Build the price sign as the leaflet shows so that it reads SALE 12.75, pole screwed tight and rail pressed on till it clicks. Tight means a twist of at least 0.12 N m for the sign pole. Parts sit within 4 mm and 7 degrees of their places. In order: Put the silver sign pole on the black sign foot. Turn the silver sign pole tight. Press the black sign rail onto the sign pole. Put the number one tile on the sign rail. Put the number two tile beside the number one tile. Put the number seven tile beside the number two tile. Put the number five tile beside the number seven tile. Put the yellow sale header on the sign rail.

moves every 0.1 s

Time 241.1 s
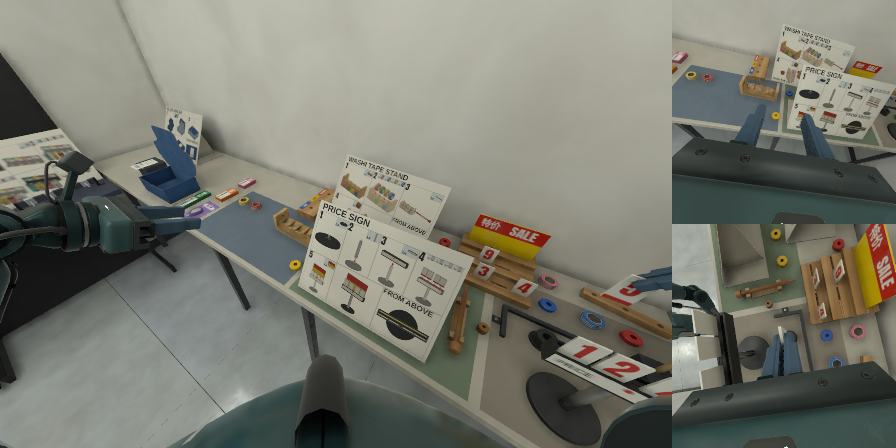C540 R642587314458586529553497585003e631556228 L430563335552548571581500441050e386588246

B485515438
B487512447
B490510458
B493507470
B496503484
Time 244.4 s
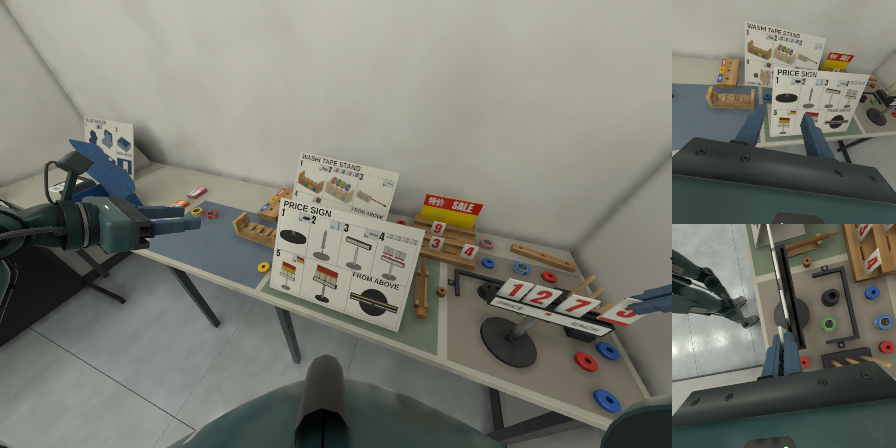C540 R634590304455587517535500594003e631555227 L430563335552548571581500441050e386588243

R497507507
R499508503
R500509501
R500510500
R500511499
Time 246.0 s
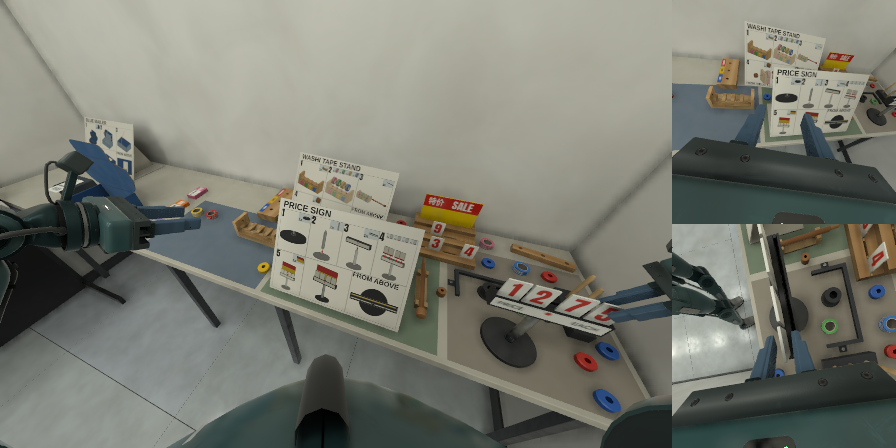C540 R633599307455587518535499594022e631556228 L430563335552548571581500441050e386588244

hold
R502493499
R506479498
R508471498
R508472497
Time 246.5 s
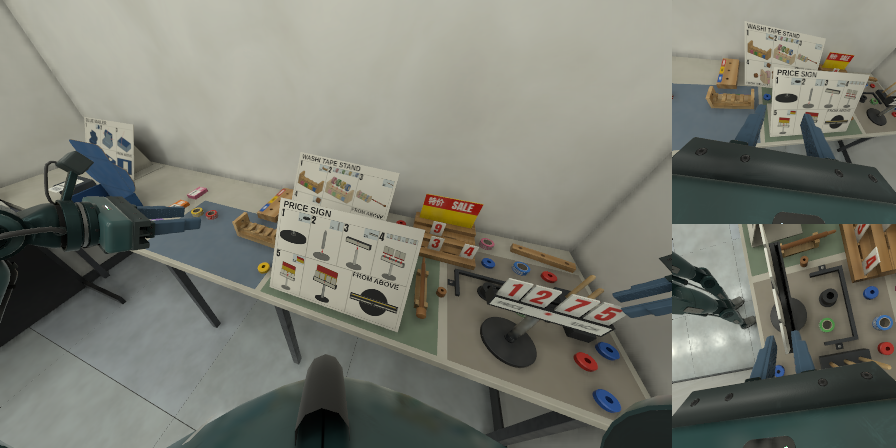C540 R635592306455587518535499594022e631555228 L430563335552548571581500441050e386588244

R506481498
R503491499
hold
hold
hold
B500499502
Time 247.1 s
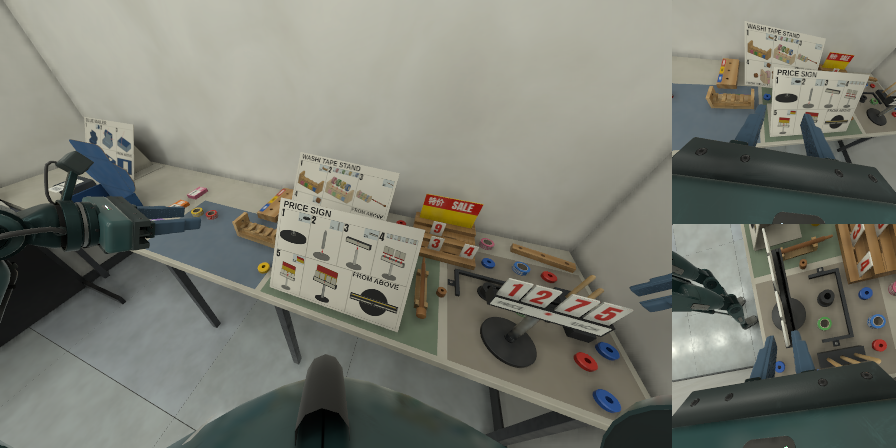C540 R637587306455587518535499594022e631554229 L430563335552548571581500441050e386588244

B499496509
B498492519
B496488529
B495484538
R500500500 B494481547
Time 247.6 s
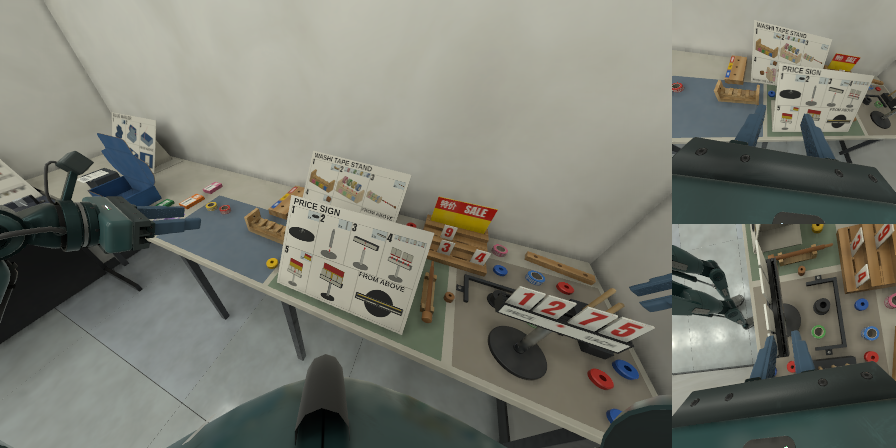C540 R637587306455587518535499594022e632554231 L430563335552548571581500441050e387588241

B494477555
B493474562
B492471568
B492470572
B492468576
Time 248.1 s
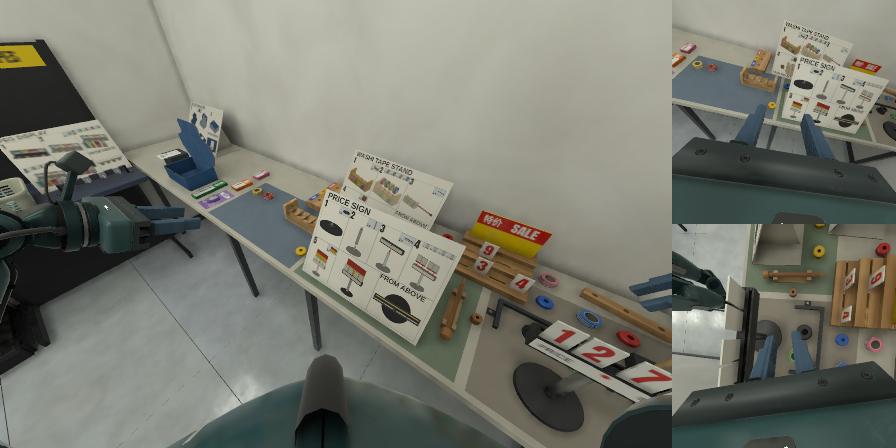C540 R636587306455587517535499594022e631554229 L430562335552548571581500441050e386588244

B491467580
B491466582
B491466582
B492466580
B492467578
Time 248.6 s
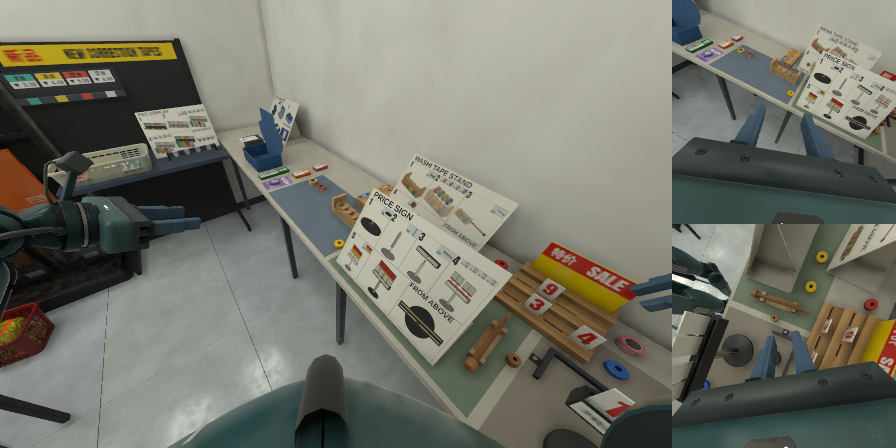C540 R636587306455587517535500594022e631554229 L430563335552548571581500441050e386588244

B492469574
B492471570
B492473565
B493476558
B494479550
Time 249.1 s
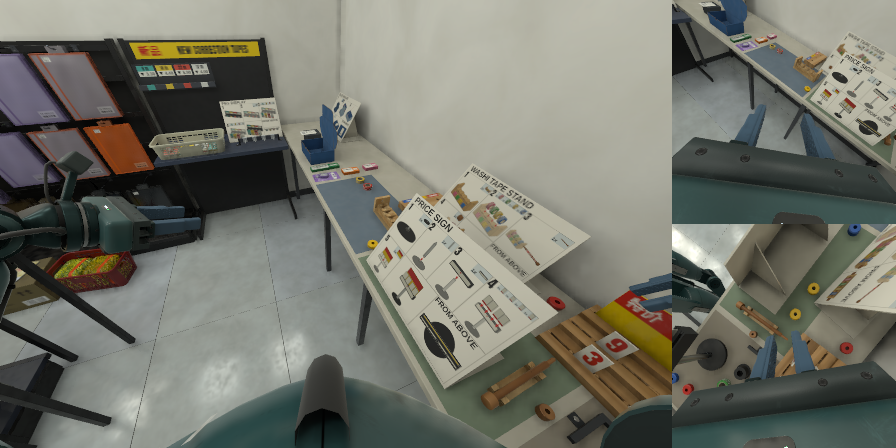C540 R636587306455587517535500594022e631554229 L430562335552548571581500441050e386588244

B495483542
B496487533
B497491523
B498494513
hold
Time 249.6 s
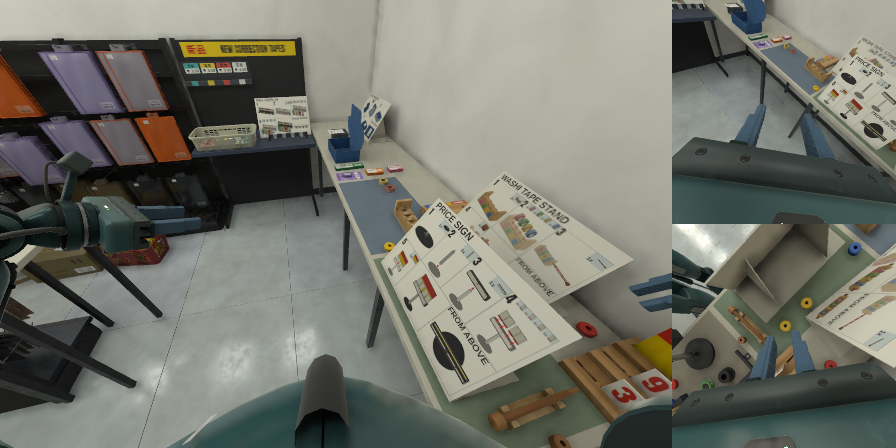C540 R636587306455587517535500594022e631554229 L430563335552548571581500441050e386588244

hold
hold
hold
hold
R509491510503504499500
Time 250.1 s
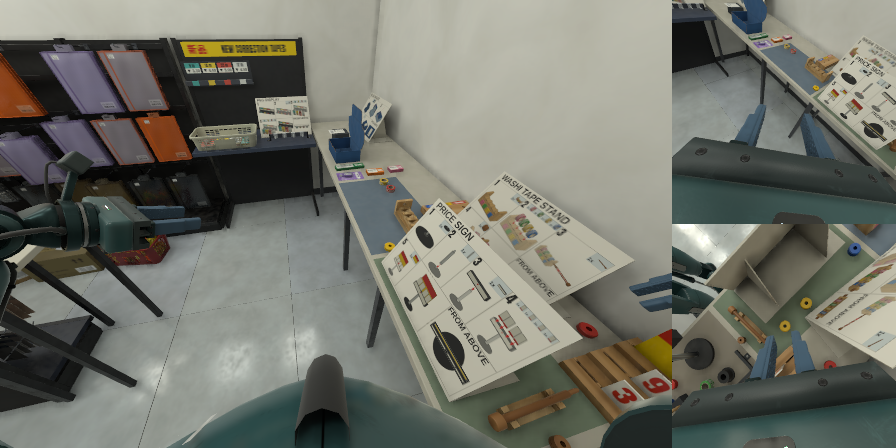C540 R636587306455587518535499594022e631554229 L430563335552548571581500441050e386588244

R518481518506509498500
R525477517507513497500
R529480509507515498500
R531484500508516499500
R532489493508516500500
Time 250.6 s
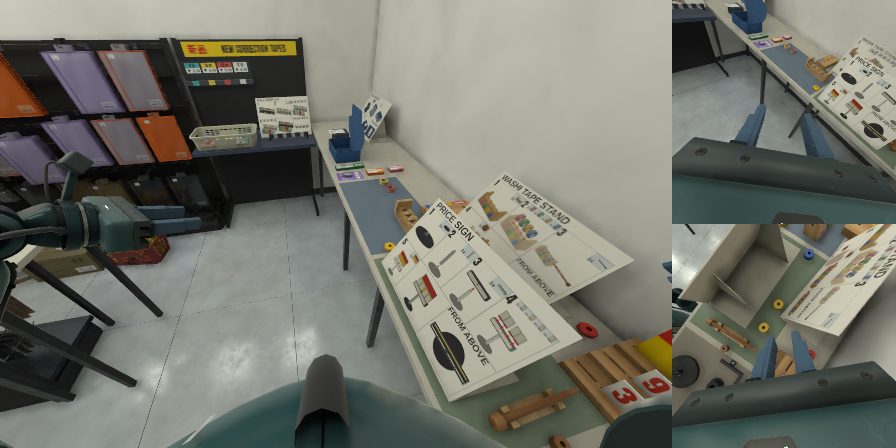C540 R650576312464585538555487582022e631553231 L430563335552548571581500441050e386588244

R532495486507516501500
R532500481506516502500
R532507477505516504500e494513486
R532513474504516505500e494511485
R532519472503516505500
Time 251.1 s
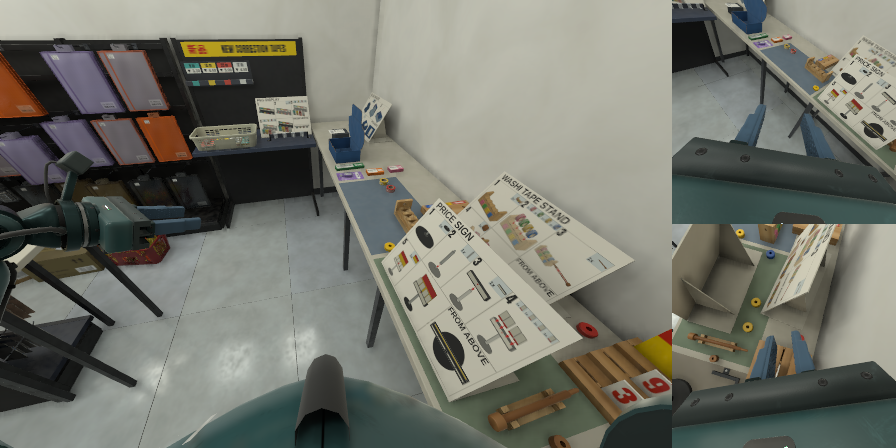C540 R667578301474578556578483560022e628561224 L430563335552548571581500441050e386588244

R531524472502516506500
R530529475501516507500
R528533478500516507500
R526537483499516507500
R524539487498515506500
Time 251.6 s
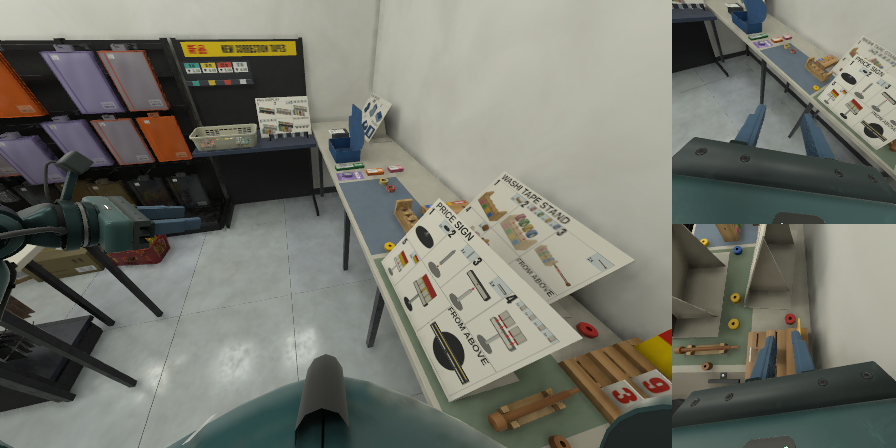C540 R683594289482574564594493534022e626566221 L430562335552548571581500441050e386588244

R520535493498512505500
R514527497498509504500
R507514500499505502500
R503504500
hold
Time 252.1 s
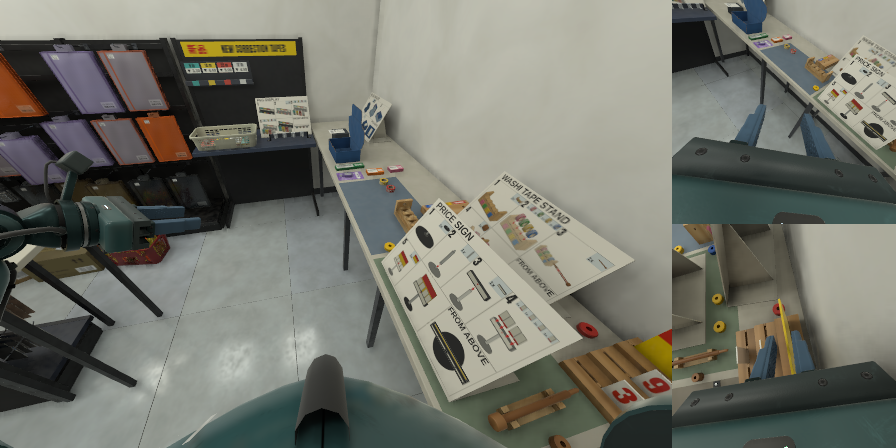C540 R689606287486575565598500521022e626566225 L430562335552548571581500441050e386588244

hold
R499510501
R499520501
R499523501
R500521500
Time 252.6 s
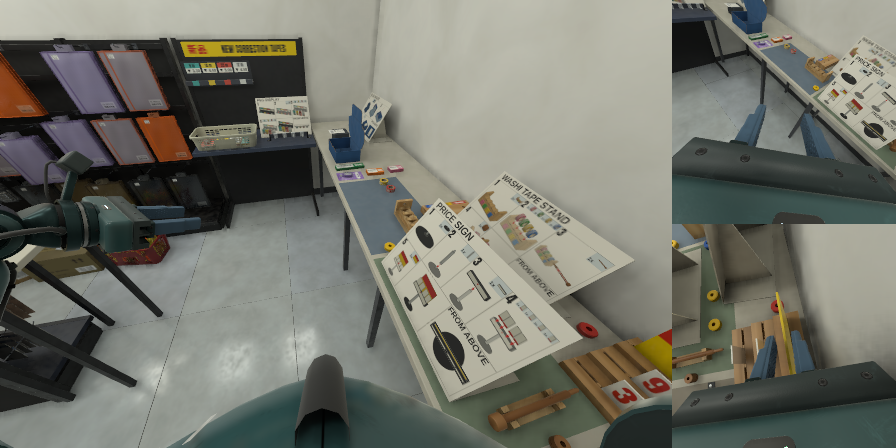C540 R689612287486575565598500521022e626568226 L430562335552548571581500441050e386588244

R500520500
R500518500
R500511500
R500504499
hold
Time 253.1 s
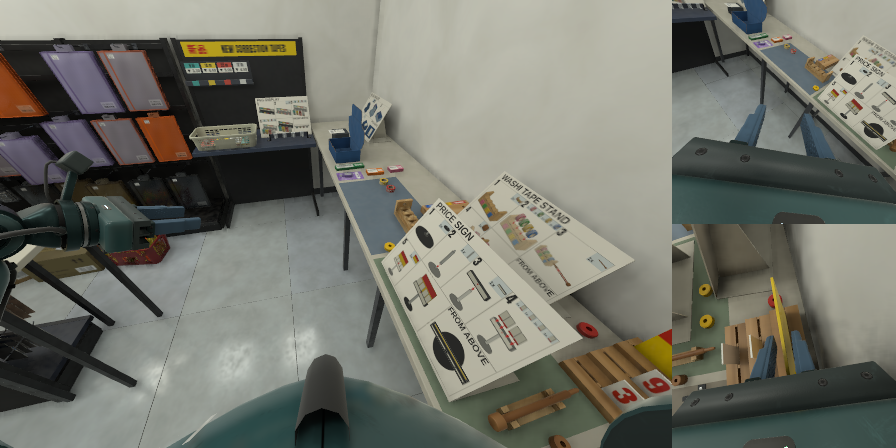C540 R689619287486575565598500521022e625570229 L430562335552548571581500441050e386588244

R500500500500500500478
hold
hold
hold
hold
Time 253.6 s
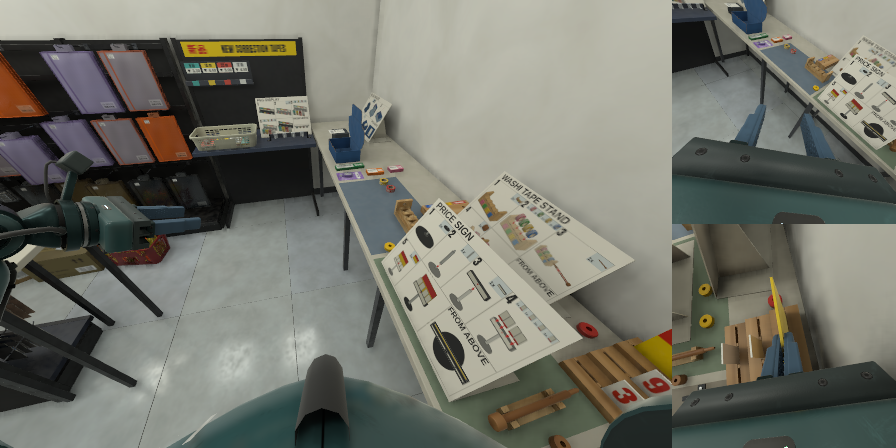C540 R689619287486575565598500521003e625570229 L430562335552548571581500441050e386588244

hold
hold
hold
R500499499
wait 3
R500489500
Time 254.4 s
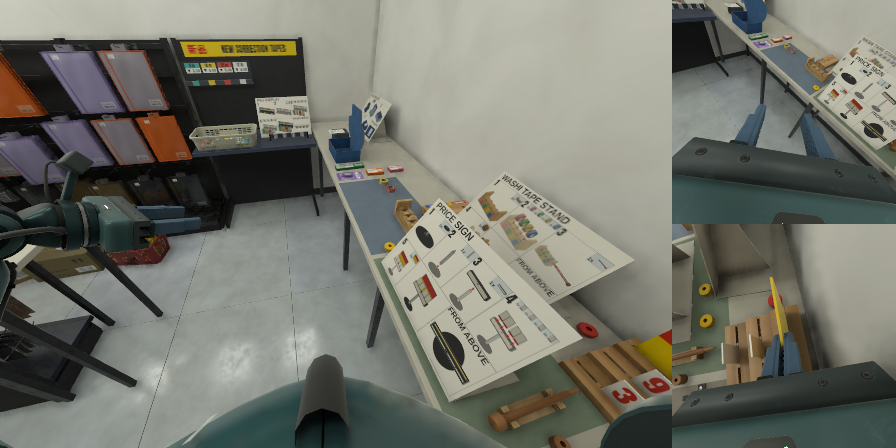C540 R689619287486575565598500521003e625570229 L430562335552548571581500441050e386588244

R500477500
R500468500e503490489
R497465501500499500500
R486463505500495502500
R473466509500492504500
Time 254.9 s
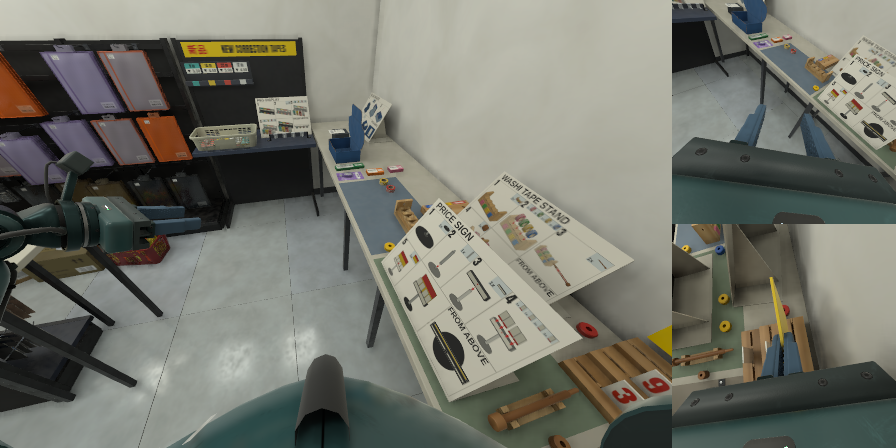C540 R685601288482575564597501525003e626566224 L430563335552548571581500441050e386588244

R461473515500488505500
R455480519501486505500
R454483524502485505500
R456483527502485504500e500501504
R458481529502486503500
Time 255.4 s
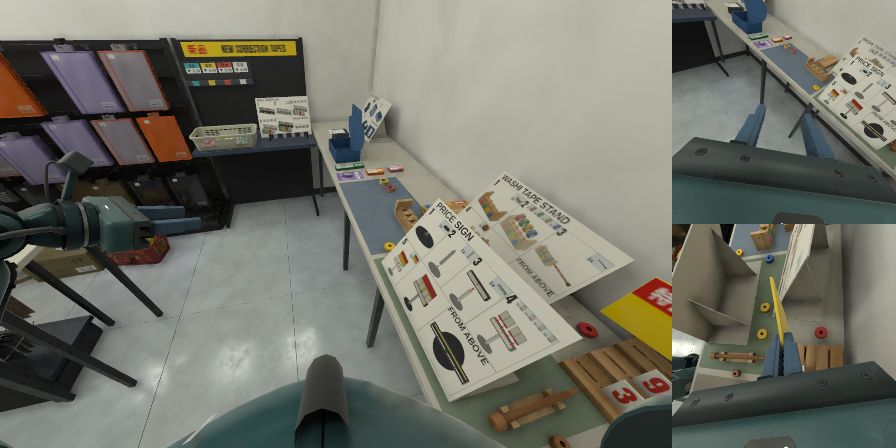C540 R664591298463572559588507547003e625568223 L430563335552548571581500441050e386588244

R460479530502486502500
R462478531503486501500
R464478531503487500500
R464477531503487499500
R466478529503487498500
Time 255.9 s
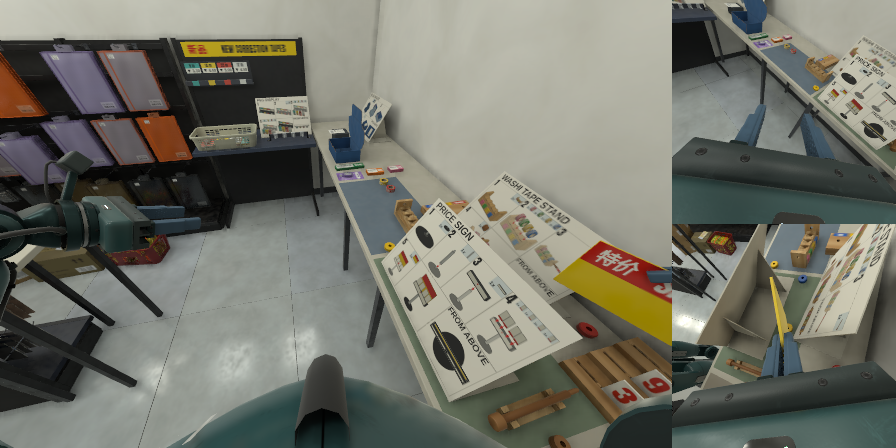C540 R644580314449570550574506567003e628564230 L430562335551548571581500441050e386588244

R471482524503489498500
R478487517502491498500
R488493509501495499500
R496497503
hold
hold
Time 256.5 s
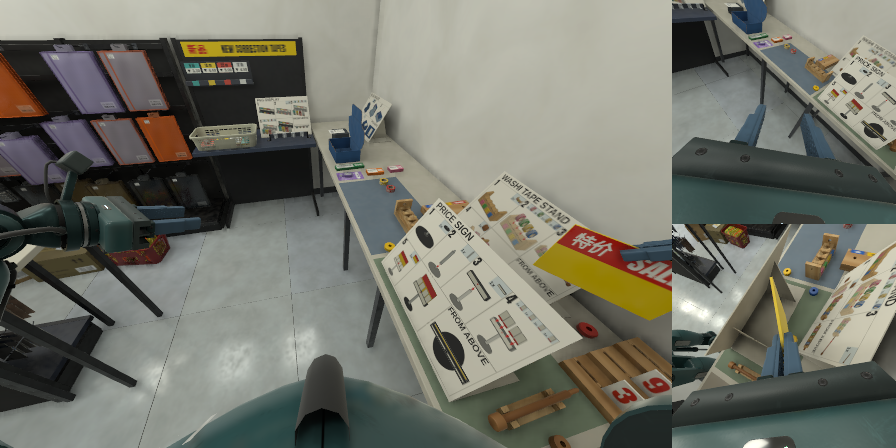C540 R634574322445570545564502576003e630560235 L430562335552548571581500441050e386588244

B500500499
B500503494
B500507484
B501511472
B501515461
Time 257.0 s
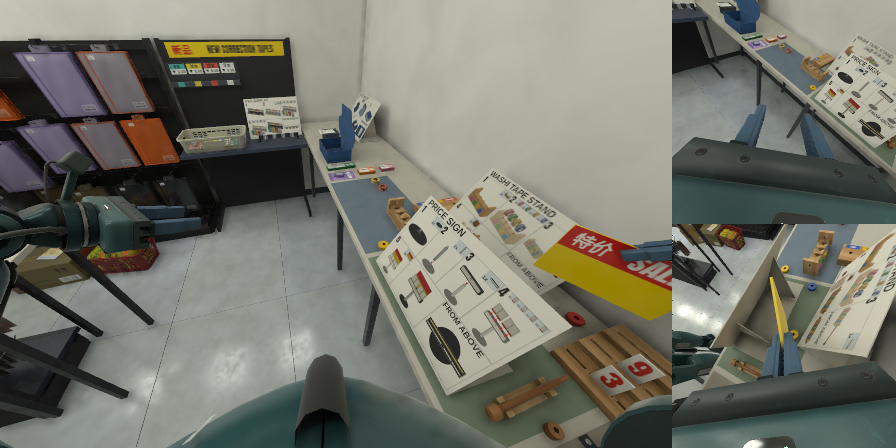C540 R634574322445570545564502576003e630560235 L430562335552548571581500441050e386588244

B501520451
B501524443
B502526435
B503528429
B503530424
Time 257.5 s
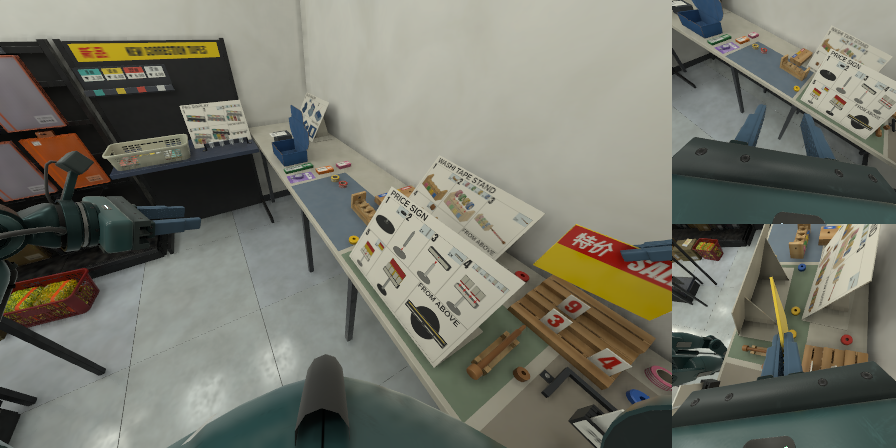C540 R634574322445570545565502576003e631560239 L430562335552548571581500441050e387588240

B503532422
B503532421
B503531423
B503530425
B502528430
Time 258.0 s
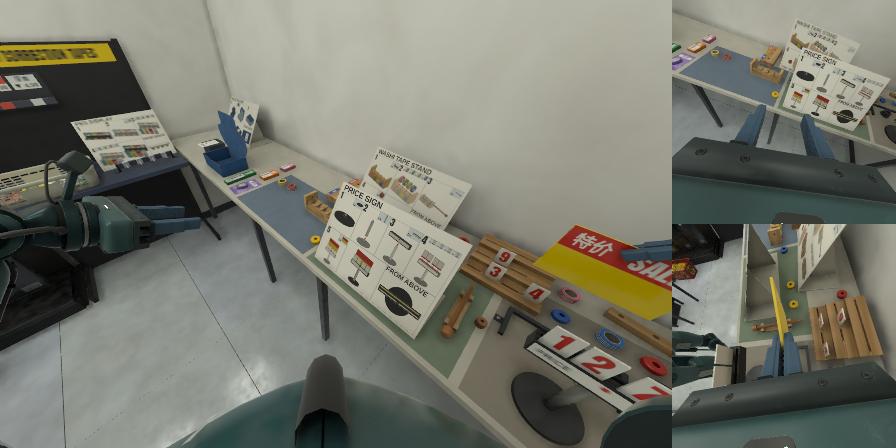C540 R634574322445570545565502576003e631560238 L430563335552548571581500441050e387588241

B502526435
B502523443
B501519452
B501515462
B500511473
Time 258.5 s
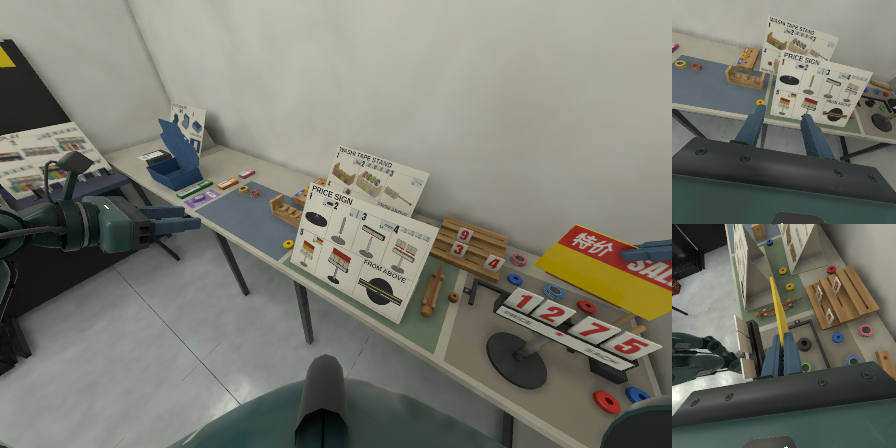C540 R634574322445570545565502576003e630560236 L430562335552548571581500441050e386588243

B500506485
hold
hold
hold
hold
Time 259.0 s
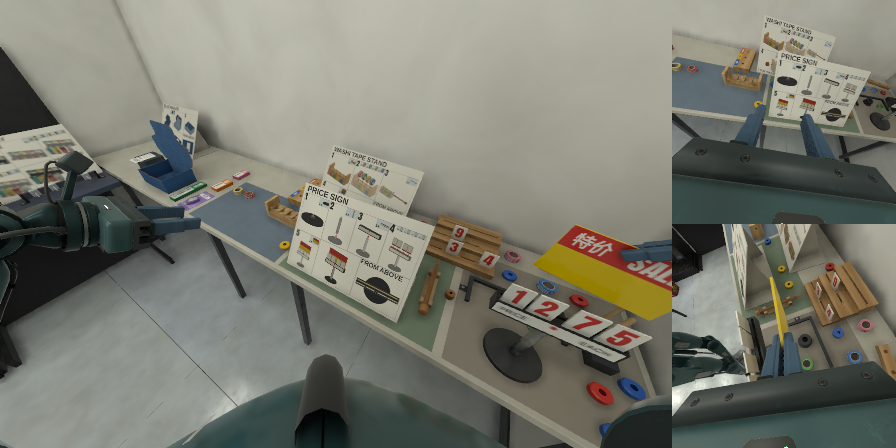C540 R634574322445570545564502576003e630560235 L430562335552548571581500441050e386588244

hold
R489499502500495498500
R479499503499491496500
R479502499498490495500
R485506493498492496500
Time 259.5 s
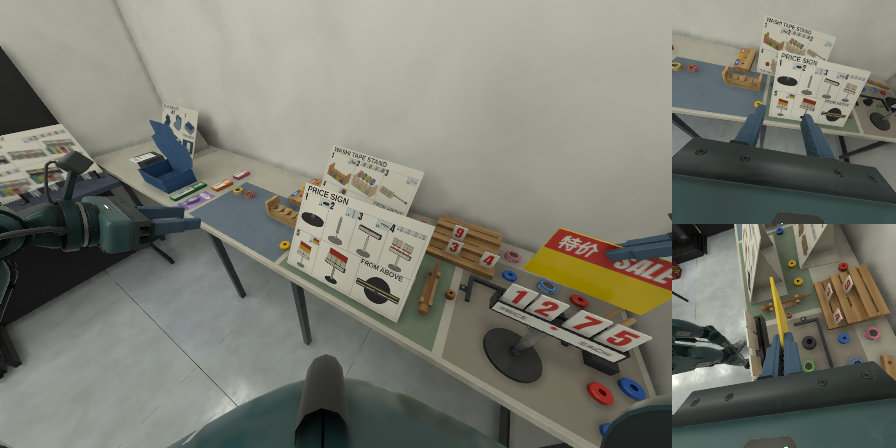C540 R627575322444574537555500583003e631558236 L430563335552548571581500441050e386588244

R492506493
hold
hold
hold
hold
R490501494
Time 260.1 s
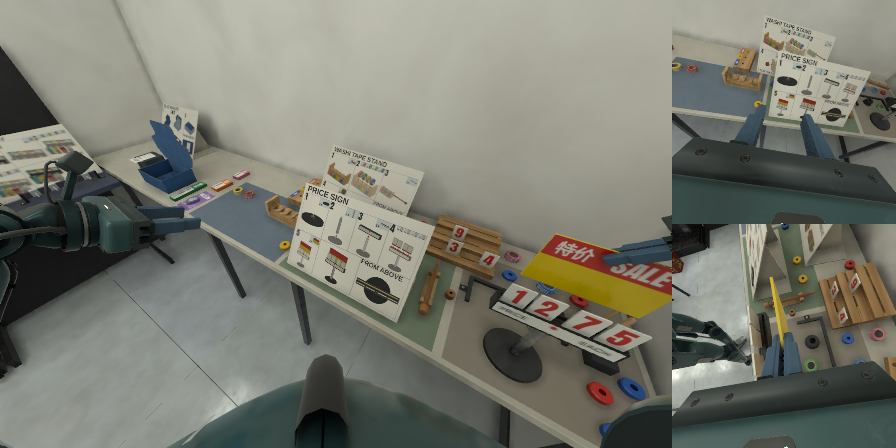C540 R625576320444575536554500584003e630559235 L430562335552548571581500441050e386588244

R480503487500499499500
R476503483
R477502484
R480504486
R484505489
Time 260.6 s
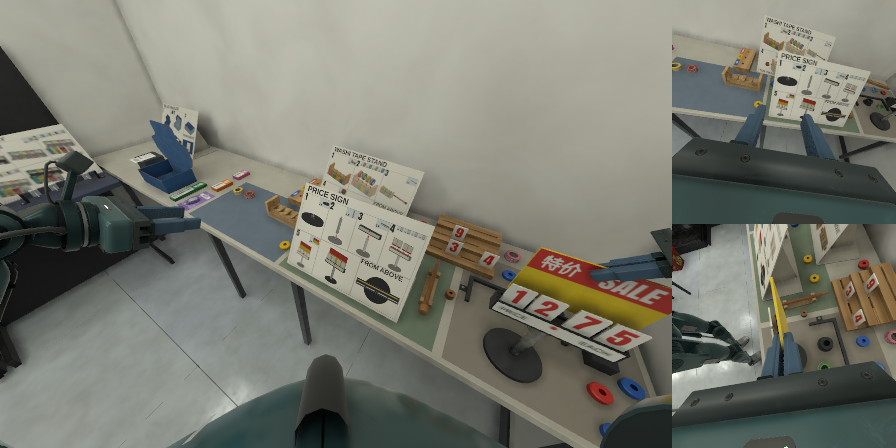C540 R613578312444575535553499585003e626568228 L430563335552548571581500441050e386588244

R490506493
R495507497
R499509499
R500509500499500500500
R500509500
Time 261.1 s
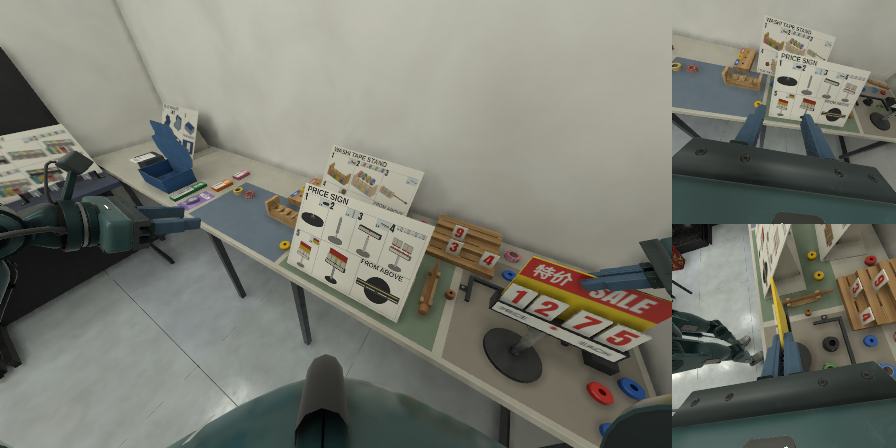C540 R611582311444575535553500585003e624571226 L430562335552548571581500441050e386588244

R500510500
R500511500
R500510500
R500506500
hold
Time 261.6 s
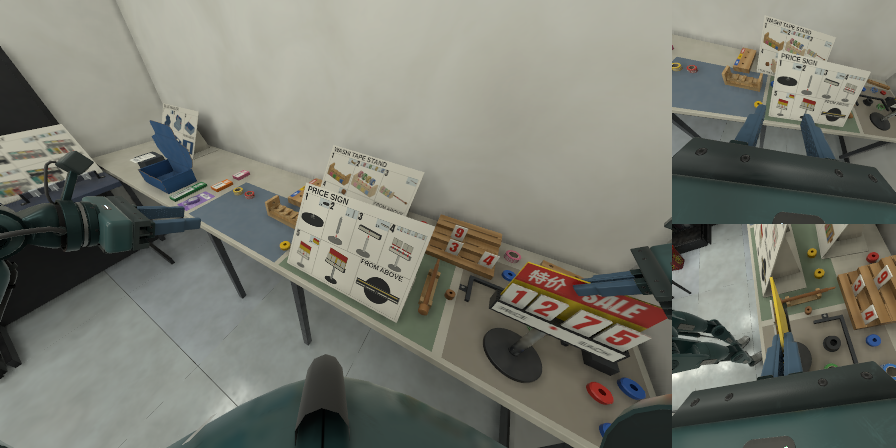C540 R611586311444575535553500585003e623573225 L430562335552548571581500441050e386588244

hold
R500502500500500500519
hold
hold
hold
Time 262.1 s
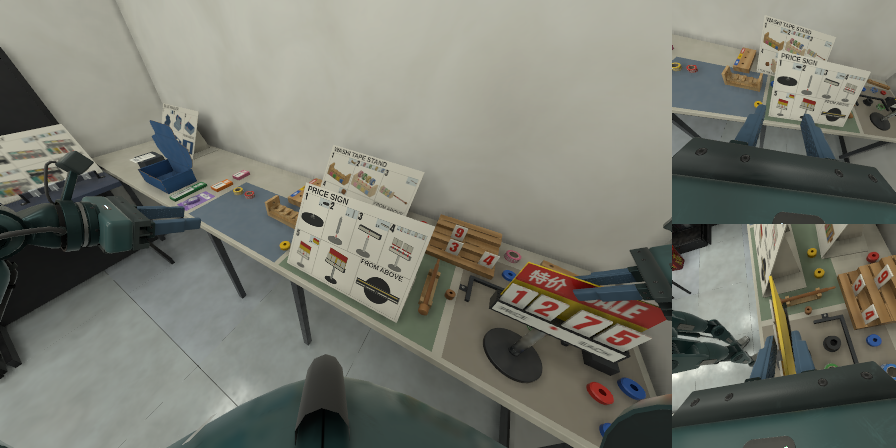C540 R611586311444575535553500585022e623573225 L430563335552548571581500441050e386588244

R501497499
R504485497
R507471497
R507465504501505500500e508486506
R504466513502511501500e507488506
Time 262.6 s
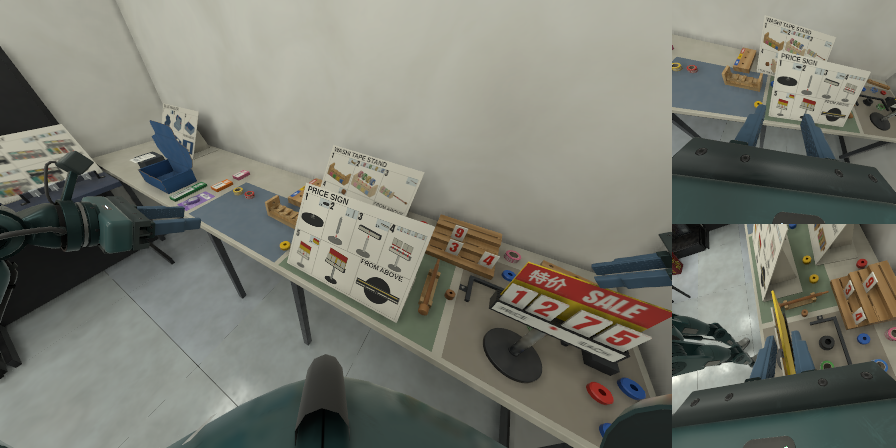C540 R614575312446575539557499582022e625570227 L430563335552548571581500441050e386588244

R501473520504515502500
R498479524505517502500
R497483525505518502500
R497485524505518502500
R497486523505517502500
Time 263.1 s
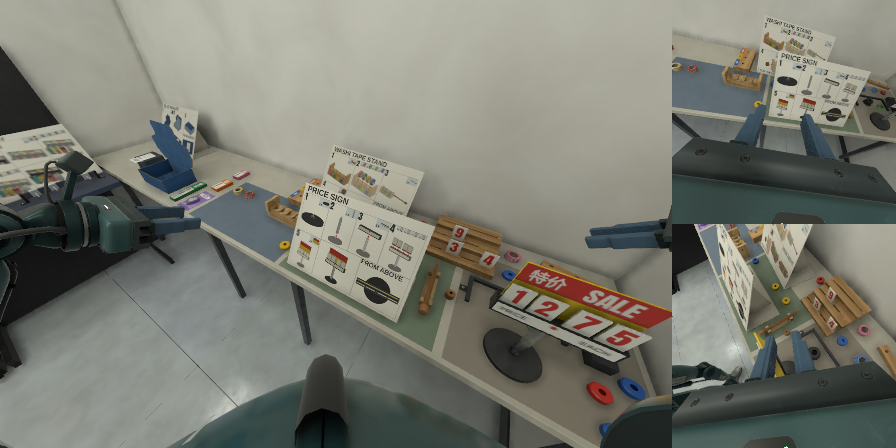C540 R613564324459569560580496560022e626568229 L430562335552548571581500441050e386588244

R496486522505517502500
R496487521505518502500
R496488519505517502500
R497492514504513501500
R498495508502508501500
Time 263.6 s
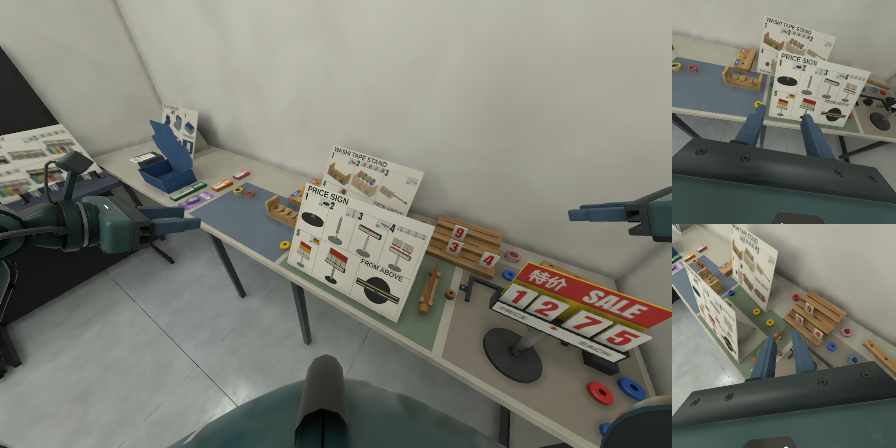C540 R611558334476563574594495535022e627566231 L430563335552548571581500441050e386588244

R498497505502505501500
R502498503502505500500e497506503
R509500499502506499500e486529515
R508501500501506500500e472549537
R496499507501504501500e462551559
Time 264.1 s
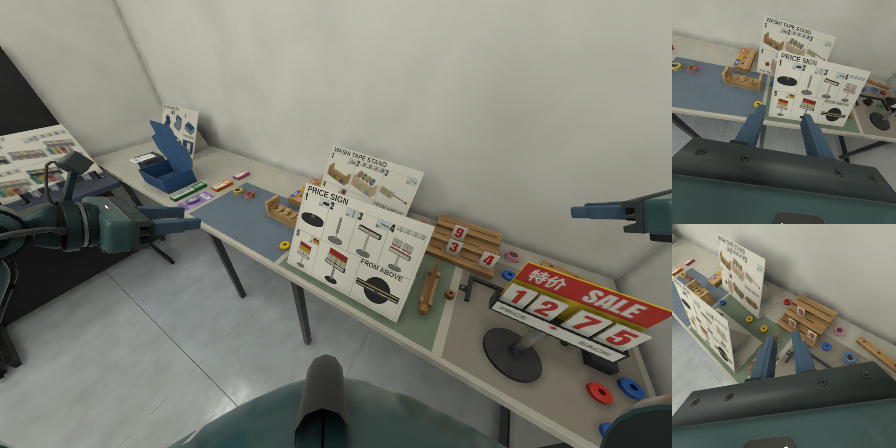C540 R613558335483560578597494525022e621578239 L430562335552548571581500441050e386588244

R487493514501506501500e465534558
R488490517503512502500e465523552
R493490516504516502500e457520553
R494491516505517502500e451517553
R494491517505518502500e451509547
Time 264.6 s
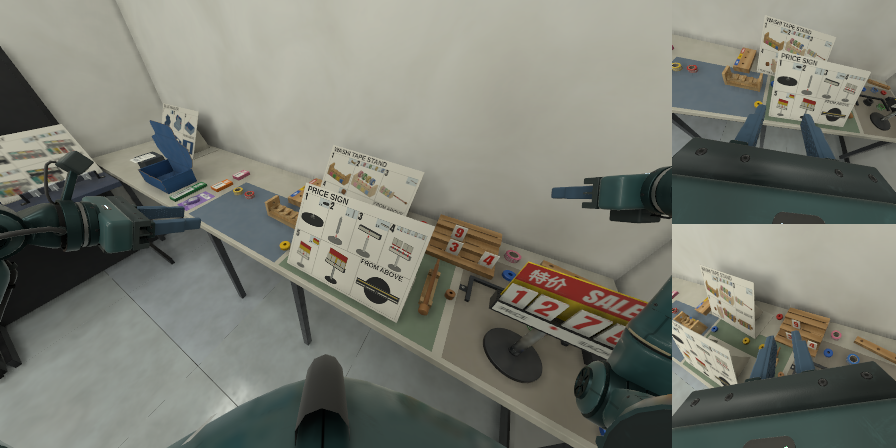C540 R608552344501554584600497501022e599592269 L430562335551548571581500441050e386588244

R494491515504518502500e454505538
R495491512504516501500e460501530
R496493510503513501500e468500521
R498496507502509501500e479500513
R499498503501504500500e491500505
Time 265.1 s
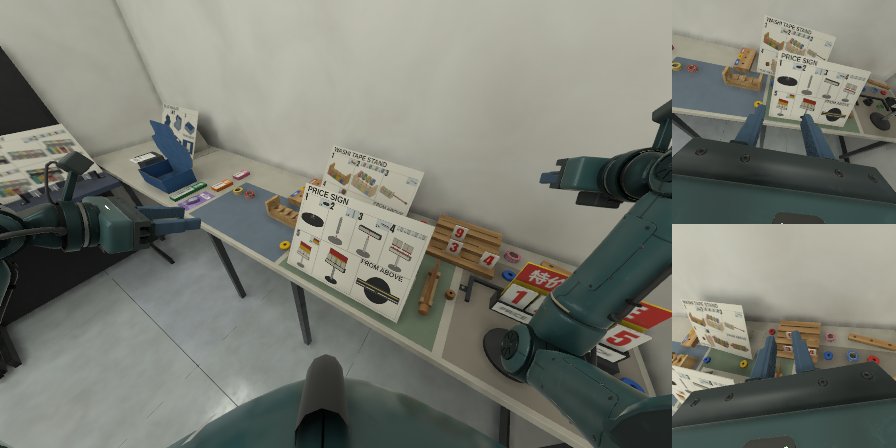C540 R606549349519550585597500478022e580593283 L430563335552548571581500441050e386588243

hold
hold
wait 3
R501501500
hold
R501501501
